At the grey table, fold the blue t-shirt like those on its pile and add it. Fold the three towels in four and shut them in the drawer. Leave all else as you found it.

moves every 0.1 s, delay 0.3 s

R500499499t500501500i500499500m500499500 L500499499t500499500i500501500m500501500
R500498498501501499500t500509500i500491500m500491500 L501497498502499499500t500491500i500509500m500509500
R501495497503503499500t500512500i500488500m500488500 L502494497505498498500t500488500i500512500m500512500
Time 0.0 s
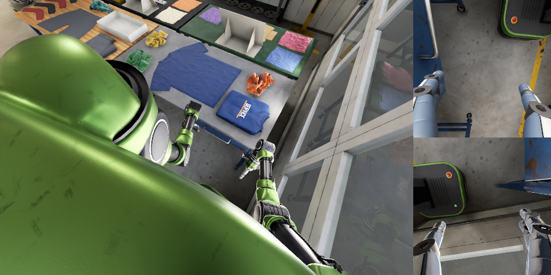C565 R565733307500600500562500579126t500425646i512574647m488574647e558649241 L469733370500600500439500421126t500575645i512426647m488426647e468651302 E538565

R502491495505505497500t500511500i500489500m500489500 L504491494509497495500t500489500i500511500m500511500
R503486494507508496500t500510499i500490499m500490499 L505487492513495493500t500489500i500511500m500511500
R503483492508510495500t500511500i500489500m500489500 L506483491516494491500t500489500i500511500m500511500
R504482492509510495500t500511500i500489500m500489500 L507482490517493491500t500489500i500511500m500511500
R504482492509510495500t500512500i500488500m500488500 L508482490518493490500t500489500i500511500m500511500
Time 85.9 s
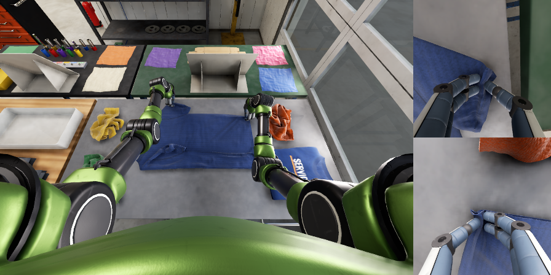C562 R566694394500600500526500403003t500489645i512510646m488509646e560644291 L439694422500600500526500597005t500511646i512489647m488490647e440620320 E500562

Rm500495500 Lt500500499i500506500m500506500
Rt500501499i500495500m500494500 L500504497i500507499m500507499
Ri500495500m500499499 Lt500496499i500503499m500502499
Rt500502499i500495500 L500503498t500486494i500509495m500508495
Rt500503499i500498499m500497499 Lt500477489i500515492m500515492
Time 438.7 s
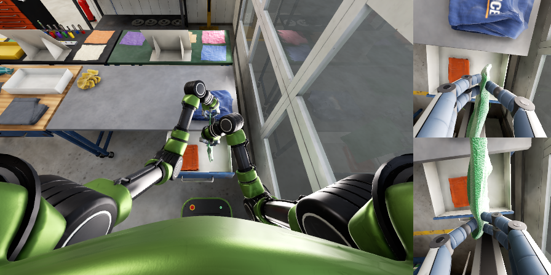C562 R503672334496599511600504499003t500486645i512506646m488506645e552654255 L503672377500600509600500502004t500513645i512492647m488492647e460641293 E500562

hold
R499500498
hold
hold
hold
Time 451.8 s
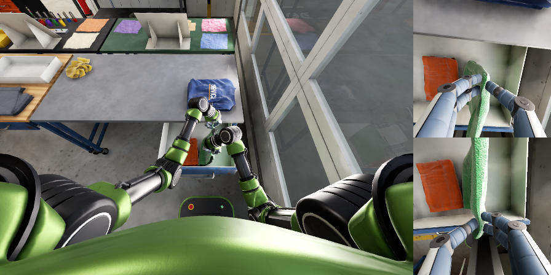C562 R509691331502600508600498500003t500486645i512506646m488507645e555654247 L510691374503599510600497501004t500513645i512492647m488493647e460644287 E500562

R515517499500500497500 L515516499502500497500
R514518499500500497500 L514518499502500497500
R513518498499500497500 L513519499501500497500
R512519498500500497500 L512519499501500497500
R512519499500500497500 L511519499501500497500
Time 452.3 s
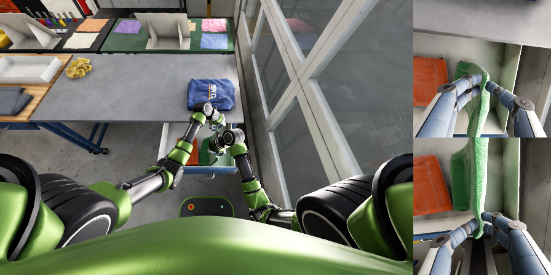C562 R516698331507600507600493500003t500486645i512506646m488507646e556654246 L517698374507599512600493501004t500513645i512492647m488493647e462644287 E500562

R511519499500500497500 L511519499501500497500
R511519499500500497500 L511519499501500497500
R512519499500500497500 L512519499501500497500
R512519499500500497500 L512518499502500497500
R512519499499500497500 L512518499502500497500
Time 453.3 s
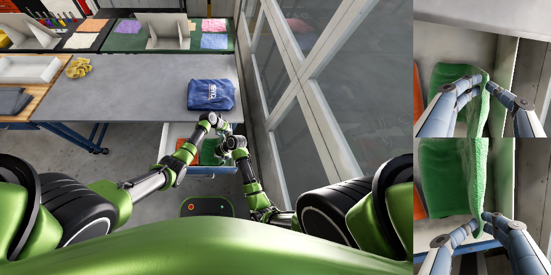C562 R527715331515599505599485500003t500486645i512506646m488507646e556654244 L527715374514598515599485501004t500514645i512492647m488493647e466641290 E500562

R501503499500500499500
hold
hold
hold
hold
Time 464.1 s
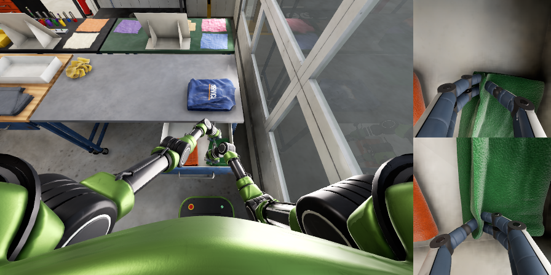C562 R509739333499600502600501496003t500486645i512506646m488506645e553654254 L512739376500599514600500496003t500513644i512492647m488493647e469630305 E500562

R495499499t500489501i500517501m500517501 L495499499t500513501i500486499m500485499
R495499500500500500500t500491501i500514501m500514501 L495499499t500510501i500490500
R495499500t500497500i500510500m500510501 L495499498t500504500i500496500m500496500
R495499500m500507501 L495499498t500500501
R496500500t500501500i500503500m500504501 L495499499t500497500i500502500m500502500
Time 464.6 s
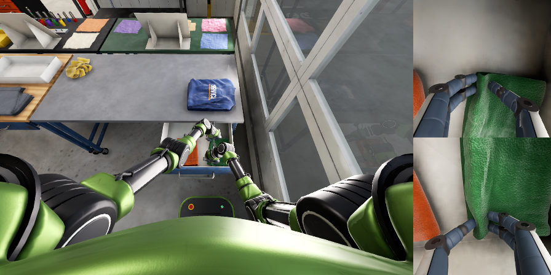C562 R508739333499600502600501496027t500477645i512521646m488521646e553654255 L511739376500599514600500496027t500523645i512478646m488478646e467632304 E500562

R496500500i500499500m500501500 L495500499t500494498i500504499m500504499
R496501500i500496500 L496500499t500490497i500507499m500507499
Ri500494500m500498500 Lt500501500i500499500m500500501
R499500499i500494500m500497500 L499500499m500498501
Rm500497500 Li500496501
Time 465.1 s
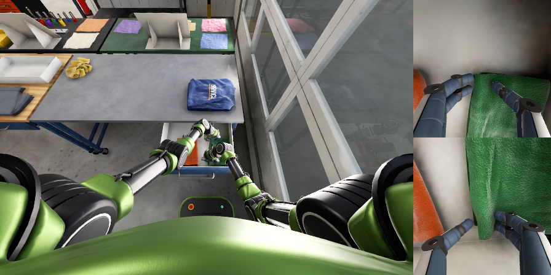C562 R506739333500600502600501496036t500476645i512528646m488528647e552654256 L509739376500599514600500496026t500522645i512478646m488478646e466633303 E500562

Ri500496500m500497500
Rm500497500
Rm500497501
hold
hold
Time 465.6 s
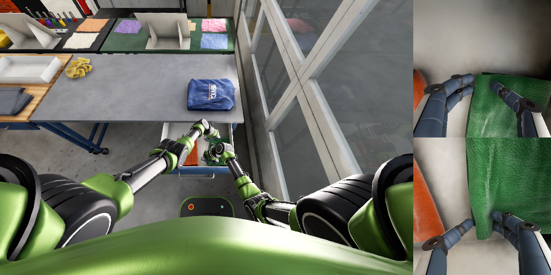C562 R506740333499600502600501496030t500476645i512522647m488524646e552654256 L509739376500599514600500496029t500523645i512477646m488477647e466632304 E500562

R499496499m500499500 L500495499
R500492499i500501500 L500491499
R500486499 L499485499
R500481499 L499481499
R500479499i500501500m500501499 L499478498
R500478499 L499477498
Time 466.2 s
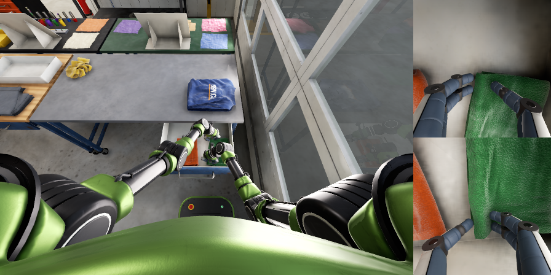C562 R505737333499600502600501496029t500476645i512522647m488522647e553654255 L509737376500599514600500496030t500524645i512477646m488477647e465635301 E500562

R500478500 L500477498
R499478500 L500477499
R499481500 L500481499
R500485499 L500485500
R500491499 L499491499
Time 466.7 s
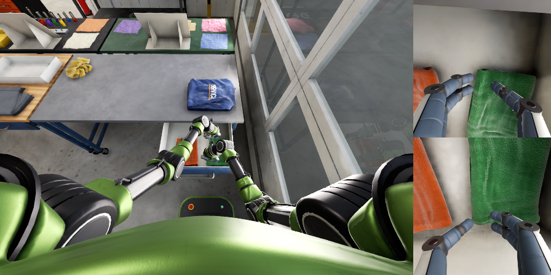C562 R506728333499600502600501496030t500476645i512523647m488523646e554654253 L509728376500599514600500496030t500524645i512477646m488477647e462640294 E500562

hold
L500498499
hold
hold
hold
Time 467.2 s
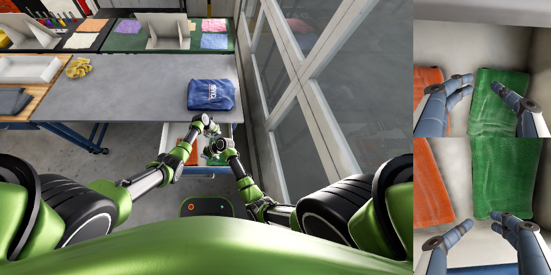C562 R505725333499600502600501496030t500476645i512523647m488523646e554654252 L509724376500599514600500496030t500524645i512477646m488477647e462641292 E500562

R502490500 L495490498500499500500
R504480501500501500500 L490479496499498500500
R506466502501502500500 L483463494499497500500
R508456502501502499500 L478452492498496500500
R510448502502502499500 L474445491498495500500
R511446503502502499500 L473443490497494500500
R512446504502503500500 L470444490497494499500
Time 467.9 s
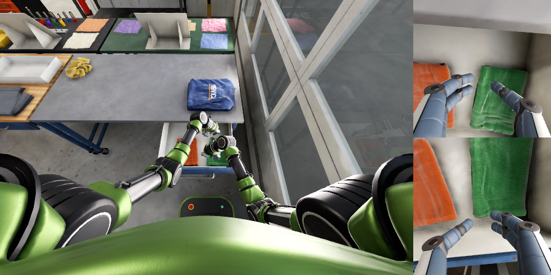C562 R507715334499600502600501494030t500476645i512523647m488523646e554654250 L504714375500599513600500499030t500524645i512477646m488477647e458644287 E500562

R513449506501505500500 L467446491497493499500
R515453509500508500500 L460452491498492498500
R518459513499511500500 L454459490498491498500
R521464516499513500500 L447466491499490498500
R522468517499515500500 L444470491499489497500
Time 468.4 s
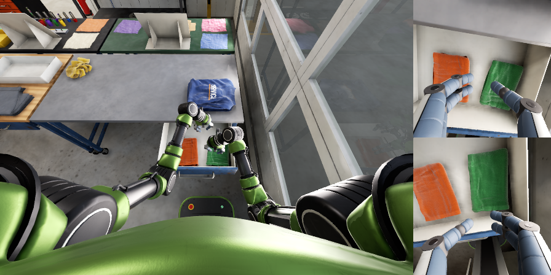C562 R513693336500600505599501489030t500476645i512523647m488523646e554654251 L491691371501600510600498509030t500524645i512477646m488477647e453648281 E500562

R523469518499515500500 L443472491499489497500
R523469518498516500500 L443473491499489497500
R523470518498516500500 L443473491499489497500
R523470518498516500500 L442473491499489497500
R523470518499516500500 L442473491499489497500
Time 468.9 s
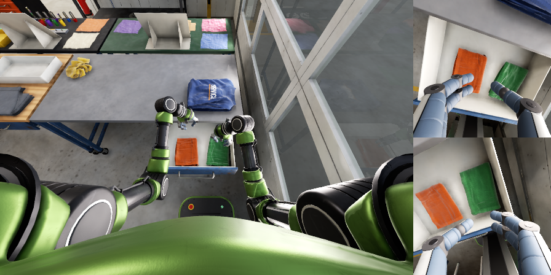C562 R522679344500600503595501468030t500476645i512523647m488523646e554654257 L468678367504600509597494524030t500524645i512477646m488477647e446650276 E500562

R522471518499515500500 L444473491499489497500
R519475515499513500500 L452477492499491498500
R515480512499510499500 L463482494500493498500
R510488506499506499500 L478489496500496499500
hold
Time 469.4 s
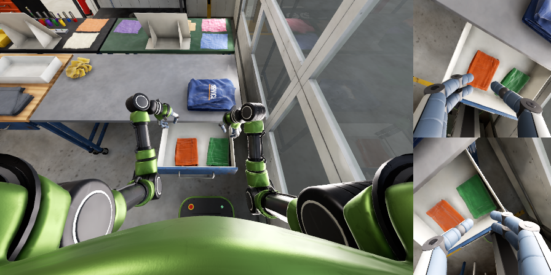C562 R531667352500600500585501448030t500476645i512523647m488523646e554652267 L445667364508599509591489539030t500524645i512477646m488477647e440650275 E500562

R502498500500501500500
L500499499
hold
hold
B500502500
B501506500
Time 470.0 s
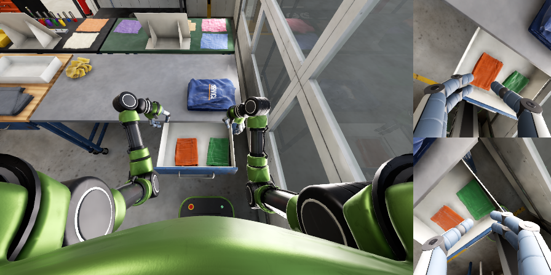C562 R534664354500600500582500443030t500476645i512523647m488523646e554652269 L439664363509599509590488542030t500524645i512477646m488477647e438650276 E500562

B501513500
B502520499
B503527499
B504533500
B504540500
B504545499
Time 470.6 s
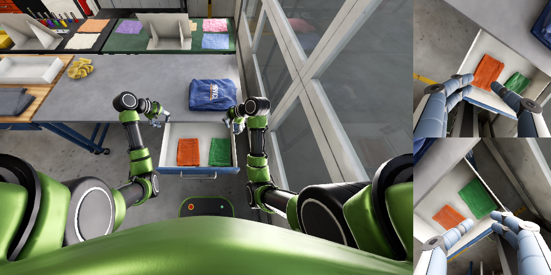C562 R533664354500600500582500443030t500476645i512523647m488523646e551652270 L438664363508599509590489542030t500524645i512477646m488477647e435650276 E500562

B505550499
B506554499
B506559499
B506562499
B507565499
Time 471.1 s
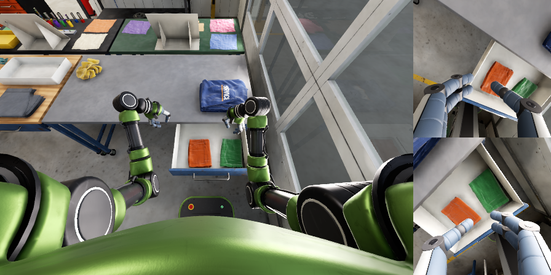C562 R533664354500600500582500443030t500476645i512523647m488523646e550652270 L439664363508599509590489542030t500524645i512477646m488477647e434650276 E500562

B507568499
B507570499
B507570498
B507570498
B507570499
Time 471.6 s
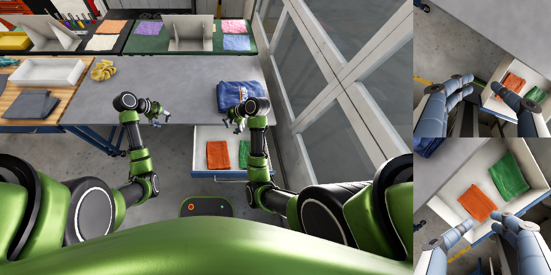C562 R533664354500600500582500443030t500476645i512523647m488523646e550652270 L439664363508599509590489542030t500524645i512477646m488477647e434650276 E500562

B507568499
B507566499
B507564499
B506561499
B506557499
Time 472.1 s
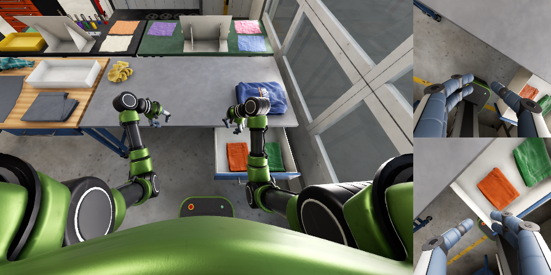C562 R534664354500600500582499443030t500476645i512523647m488523646e551652270 L439664363509599509590488542030t500524645i512477646m488477647e435650276 E500562

B505553499
B505548499
B504543499
B504537499
B503531500
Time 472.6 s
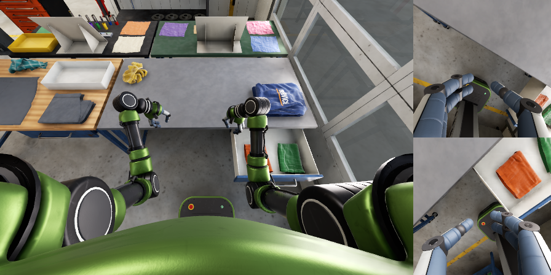C562 R534664354501600500582499443030t500476645i512523647m488523646e552652269 L439664363509599509590488542030t500524645i512477646m488477647e436650276 E500562

B503524500
B502517500
B501510499
hold
B503502501
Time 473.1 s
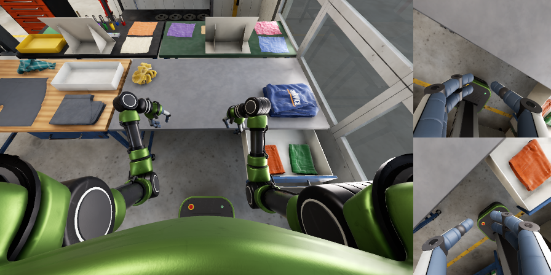C562 R534664354501600500582499443030t500476645i512523647m488523646e554652269 L440664363509599509590488542030t500524645i512477646m488477647e438650276 E500562

B509503503
B516505504
B522506505
B528508507
B534510509
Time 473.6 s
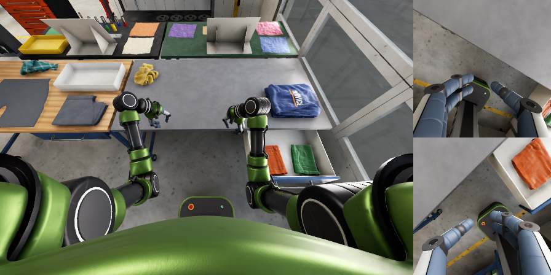C562 R533664354500600500582500443030t500476645i512523647m488523646e552652272 L439664364508599509590488542030t500524645i512477646m488477647e436650278 E500562

B538512510
B542513510
B547514511
B551515513
B554517514
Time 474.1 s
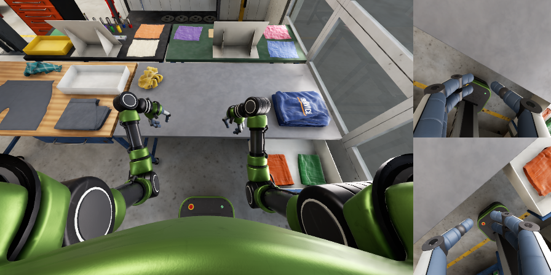C562 R533664354500600500582500443030t500476645i512523647m488523646e553652272 L439664363508599509590488542030t500524645i512477646m488477647e437650278 E500562

B556518514
B558518515
B560518515
B561518515
B561519515
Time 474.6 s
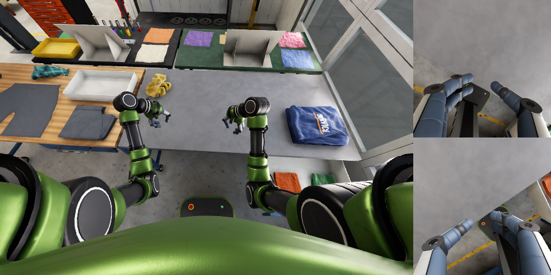C562 R534664354500600500582500443030t500476645i512523647m488523646e552652273 L439664363508599509590488542030t500524645i512477646m488477647e436650279 E500562

B560519515
B558518515
B556517515
B554517514
B552516513
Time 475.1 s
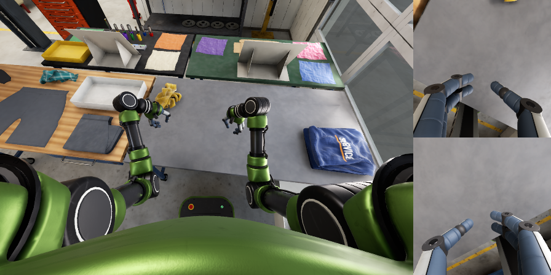C562 R534664354500600499582499443030t500476645i512523647m488523646e552652272 L439664363509599509590488542030t500524645i512477646m488477647e436650278 E500562

B548514512
B544513511
B539512510
B534510508
B528508507
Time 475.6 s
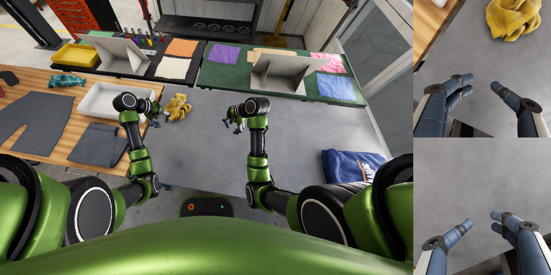C562 R534664353500600499582499443030t500476645i512523647m488523646e553652271 L439664363509599509590488542030t500524645i512477646m488477647e437650277 E500562

B523507506
B517505504
B511503502
hold
hold
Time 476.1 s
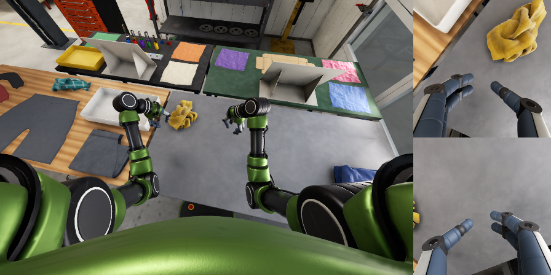C562 R534664353500600499582499443030t500476645i512523647m488523646e554652269 L439664362509599509590488542030t500524645i512477646m488477647e438650275 E500562

hold
B501500503
B503499514
B506497531
B509495547
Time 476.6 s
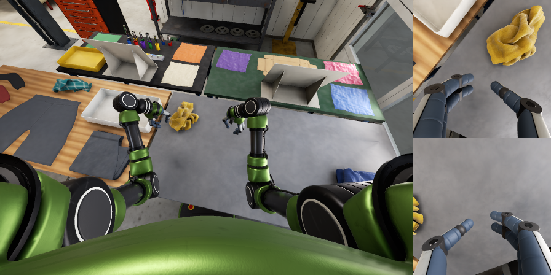C562 R534664354500600500582500443030t500476645i512523647m488523646e554652270 L439664363509599509590488542030t500524645i512477646m488477647e438650276 E500562

B511494558
B513494565
B513493568
B512493565
B511494558
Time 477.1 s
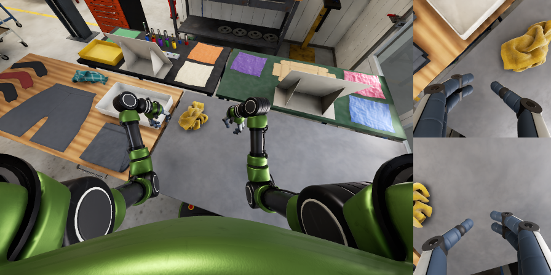C562 R534664354500600499582499443030t500476645i512523647m488523646e553652272 L439664363508599509590489542030t500524645i512477646m488477647e437650275 E500562

B509496547
B506497532
B502499515
hold
hold
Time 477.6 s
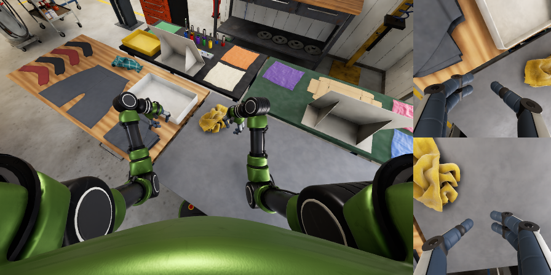C562 R534664353500600499582499443030t500476645i512523647m488523646e553652270 L439664363509599509590488542030t500524645i512477646m488477647e437650275 E500562

hold
hold
hold
R500501499 L500501499
R500507499e500507501 L500507498e500507501
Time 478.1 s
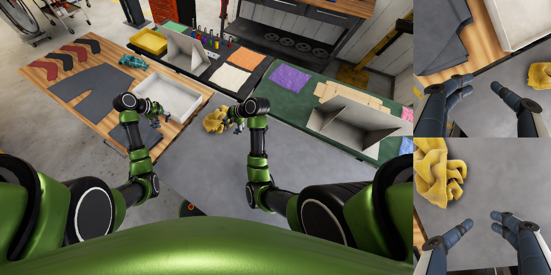C562 R534664354500600500582499443030t500476645i512523647m488523646e554652270 L439664363509599509590488542030t500524645i512477646m488477647e438650276 E500562

R500515498e500516501 L500515498e500516501
R500522499e500523502 L500522499e500523502
R500522499e500524502 L500522500e500524502
R500517500e500518502 L501516500e500518502
R501508499 L501508499
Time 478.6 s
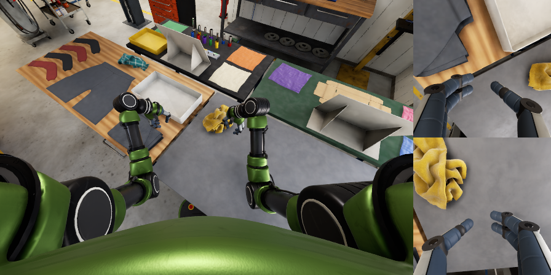C562 R534665354500600500582499443030t500476645i512523647m488523646e554653269 L439665363509599509590488542030t500524645i512477646m488477647e438651276 E500562

hold
hold
hold
hold
R501500507501499500500t500502500i500499500m500498500 L509501501500500499500t500504500i500497500m500496500
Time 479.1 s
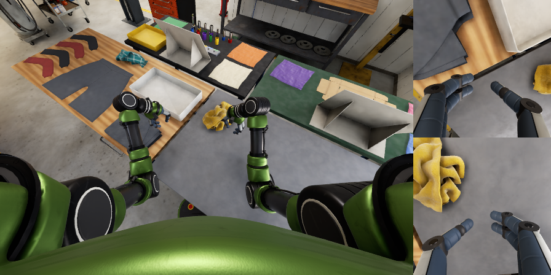C562 R534664354500600500582500443030t500476645i512523647m488523646e554652269 L439664363509599509590488542030t500524645i512477646m488477647e438650275 E500562

R502500516501498500500t500503499i500497499 L520502502t500505500i500495500m500495500
R503499528503496499500t500501500i500499500 L535503504500500497500t500505500
R504498537503495499500t500503499i500497499 L546504505500500496500
R505498542504494499500t500500501i500501500 L553505506500500496500
R506498544504494499500 L556505506500499496500
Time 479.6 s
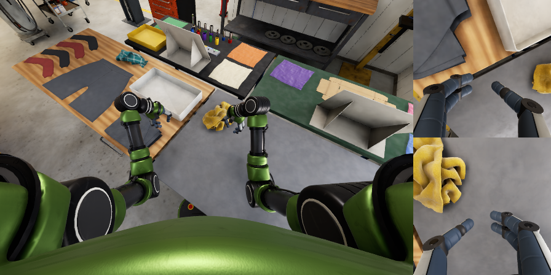C562 R534664357500600500583500444027t500478645i512521646m488522646e554651273 L443665364509599509590488542036t500527645i512474647m488474647e439650275 E500562

R506498545505494499500 L556505506501499495500
R506499545505494499500t500499500 L556506506501499495500
R505505547504493499500 L552510506502499494500
R505512548504493499500 L548514506502498493500
R504519549503493498500 L540518507504496492500
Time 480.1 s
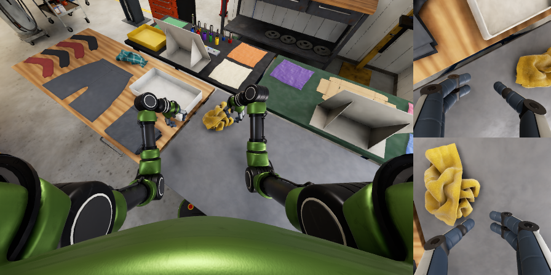C562 R536664375502600506588501452027t500478646i512522646m488521646e554646287 L465667367515598509589482543040t500529645i512472647m488472647e444650275 E500562

R504525548503493498500 L534521507504495491500
R504528547503493498500 L529523507505494491500
R504530546503493498500 L528524506505495491500
R504530546502493498500 L527524506506494491500
R504529545502493498500 L527523506506495491500
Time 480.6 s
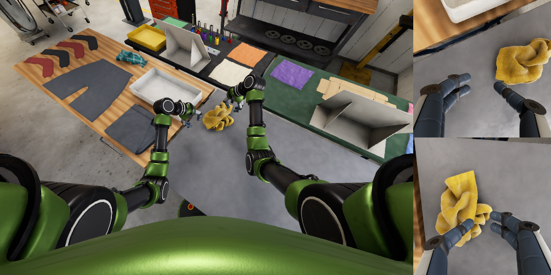C562 R538671396503599510592501461027t500477646i512522646m488521646e554637302 L484674370525596514584472546040t500529645i512472647m488472647e447651271 E500562

R504525538502494498500 L522520506505495492500
R503519529502495499500 L518516504504496494500
R501511517
L505503500
R500501501
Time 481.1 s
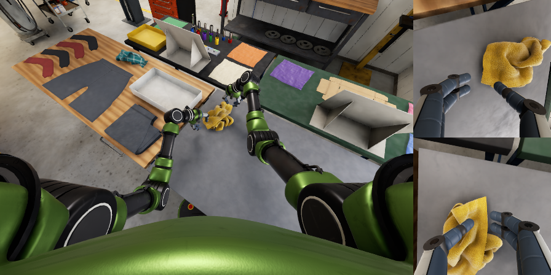C562 R539683415505599512595499470027t500477646i512522646m488521646e555624317 L495684373535591522576459550040t500529645i512472647m488472647e448652267 E500562

hold
hold
hold
R499501498 L500502500
R498503498 L501504500
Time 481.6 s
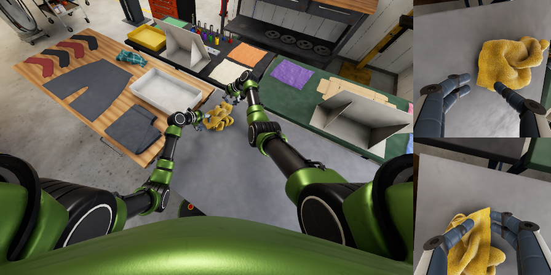C562 R540685418505599513596499472027t500477646i512522646m488521646e555621320 L497685374536590525575456550040t500529645i512472647m488472647e448652266 E500562

R497507497 L503508500
R497510497 L504510500
R497512497 L505512500
R497512497 L504512500
R498512497 L504512501
R498512497499500500500 L503511501
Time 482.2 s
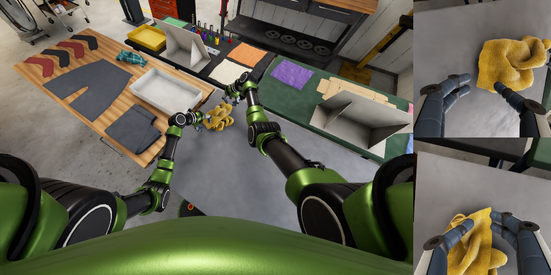C562 R539688418505599513596499472027t500477646i512522646m488521646e554621320 L498688374536590525575456550040t500529645i512472647m488472647e449652267 E500562

R498511498 L503509501
R499508498 L502507501500500499500
R499505498
hold
hold
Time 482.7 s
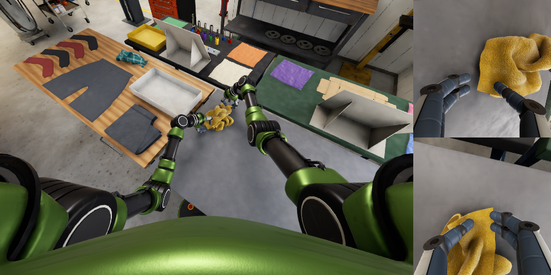C562 R538694417505599512596499472027t500477646i512522646m488521646e554619321 L499693375536590525575456550040t500529645i512472647m488472647e449652267 E500562

hold
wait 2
L501499499t500495500i500505500m500505500
L502499500
L503499501i500505500m500505500
L503499501t500496500i500505500m500505500
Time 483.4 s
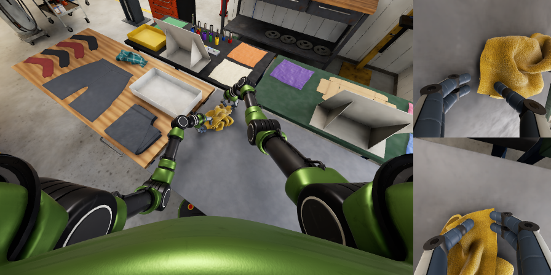C562 R538695417505599512596499472027t500477646i512522646m488521646e554619321 L500694375537590524574456550039t500529645i512473647m488473647e449652268 E500562

L503499501t500496500i500505500m500505500
L503499501t500496500i500505500m500505500
L503499501t500496500i500505500m500505500
L503498501t500496500i500505500m500505500
L503498501t500496500i500505500m500505500
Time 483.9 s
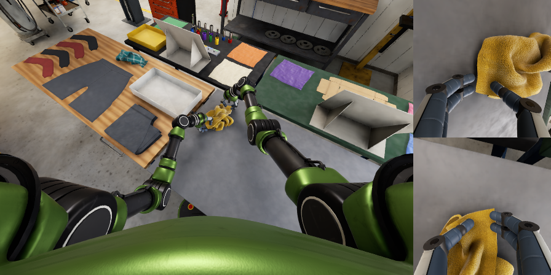C562 R538695417505599512596499472027t500477646i512522646m488521646e554619321 L501694376537590524574456550024t500522645i512480647m488480647e449652268 E500562

Lt500496500i500505500m500505500
Lt500496500i500505500m500505500
L501498500t500496500i500505500m500505500
Lt500496500i500505500m500505500
L501498500t500496500i500505500m500505500
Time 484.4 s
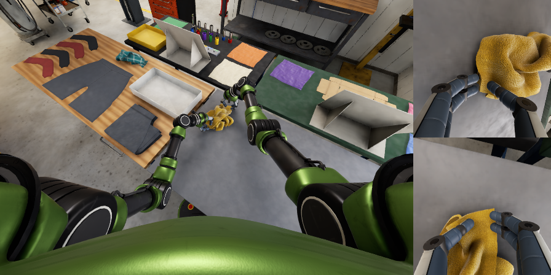C562 R538695417505599512596499472027t500477646i512522646m488521646e554619321 L502694376537590524574456550012t500516645i512487647m488487647e450651269 E500562

Lt500496500i500505500m500506500
Lt500496500i500505500m500506500
Lt500496500i500505500m500506500
Lt500495500i500506499m500506499
Lt500495500m500505499
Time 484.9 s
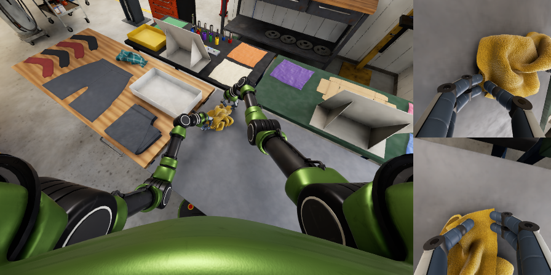C562 R538695417505599512596499472027t500477646i512522646m488521646e554619321 L502693377537590524574456550000t500510645i512494647m488494647e450651270 E500562

Lt500494500
Lt500489495i500508497m500510496
Lt500480489i500516492m500518491
Lt500473483i500522488m500524487
hold
Lm500521488
R500500499
R500501499
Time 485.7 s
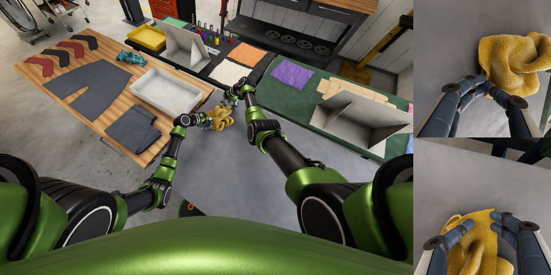C562 R538695417505599512596499472027t500477646i512522646m488521646e554619321 L502693377537590524574456550000t500506646i512498647m488499647e450651270 E500562

R500502499
R500503499
R500503499
R500503499
hold
R500502498
